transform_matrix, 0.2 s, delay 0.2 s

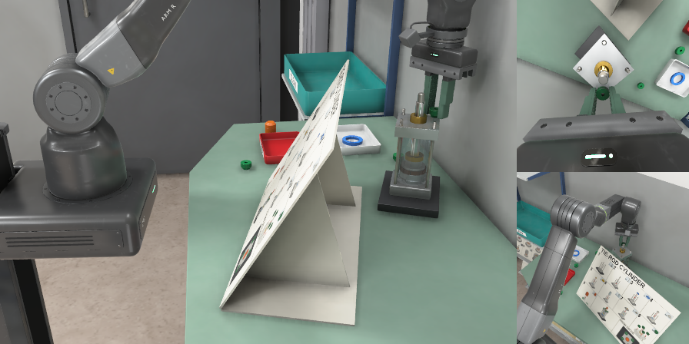R 721 26 176, 0 0 -100, -54 84 0, 22. Base. Camera 373 -956 531, 1 90 -44, 100 -2 -2
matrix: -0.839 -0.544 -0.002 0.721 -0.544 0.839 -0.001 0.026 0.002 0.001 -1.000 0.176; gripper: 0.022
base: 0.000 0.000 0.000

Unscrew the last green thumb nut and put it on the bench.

matrix: -0.030 -1.000 -0.002 0.720 -1.000 0.030 -0.002 0.025 0.002 0.002 -1.000 0.176; gripper: 0.000
